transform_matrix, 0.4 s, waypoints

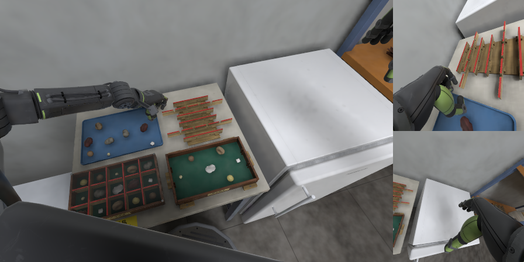R 471 -259 442, 0 0 -100, 100 0 0, 96, tips 15 -12 123, 21 106 124, 4 106 125, -13 107 122, -28 104 102. L 537 262 60, 3 -1 -100, -94 34 -3, 19, tips 17 -23 107, 17 -70 108, 6 -44 74, -10 -40 66, -22 -39 59. Base. Head 12 56. Camera 93 15 658, 54 11 -83, 20 -98 0
right matrix: 0.001 1.000 -0.002 0.471 1.000 -0.001 0.001 -0.259 0.001 -0.002 -1.000 0.442; gripper: 0.096; thumb: 0.015 -0.012 0.123; index: 0.021 0.106 0.124; middle: 0.004 0.106 0.125; ring: -0.013 0.107 0.122; little: -0.028 0.104 0.102
left matrix: -0.344 -0.939 0.031 0.537 -0.939 0.343 -0.013 0.262 0.002 -0.034 -0.999 0.060; gripper: 0.019; thumb: 0.017 -0.023 0.107; index: 0.017 -0.070 0.108; middle: 0.006 -0.044 0.074; ring: -0.010 -0.040 0.066; little: -0.022 -0.039 0.059
base: 0.000 0.000 0.000
head: 0.204 0.980

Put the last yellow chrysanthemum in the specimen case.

right matrix: 0.000 1.000 -0.001 0.471 1.000 0.000 0.001 -0.259 0.001 -0.001 -1.000 0.443
left matrix: -0.244 -0.969 0.033 0.582 -0.970 0.243 -0.008 0.336 0.000 -0.034 -0.999 0.034; gripper: 0.018; thumb: 0.016 -0.023 0.107; index: 0.017 -0.071 0.108; little: -0.021 -0.039 0.059
